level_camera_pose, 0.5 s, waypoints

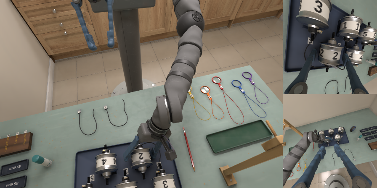R -119 288 357, 13 72 -69, -99 3 -15, 32. L -31 638 152, -36 89 -29, -89 -42 -16, 96. Camera 685, -4 83 55, 100 4 0
R470572339513572431401503485032 L492660288464589471411458484096

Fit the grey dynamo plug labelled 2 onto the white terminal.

R470572339512572431401503486032 L501638295464589471411458484096
